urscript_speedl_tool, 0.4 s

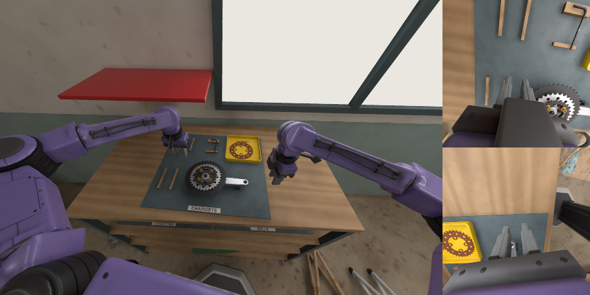R 200 474 302, 0 100 0, 5 0 -100, 24. L -180 497 448, 2 99 12, 99 0 -11, 22. Base. Head 13 46. Camera 597, 0 72 70, 100 0 0

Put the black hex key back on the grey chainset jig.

speedl(in_tool([0.000, 0.000, 0.000, 0.00, 0.00, 0.00]), a=5) # right
rq_move(189) # right
speedl(in_tool([-0.119, -0.145, -0.058, 0.01, -0.23, 0.01]), a=5) # left
rq_move(194) # left
set_base([0.000, 0.000, 0.000])
set_head([0.00, 0.00])
